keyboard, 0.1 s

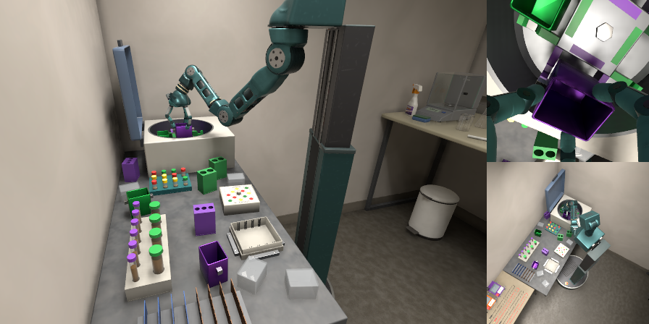R -286 380 1225, 0 100 0, 95 0 31, 61, tips 0 -37 152, 34 20 152, -35 20 152. Base. Camera 610, 1 42 91, 100 -3 0

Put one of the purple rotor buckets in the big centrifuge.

> f7 x15 middle 1 1 0
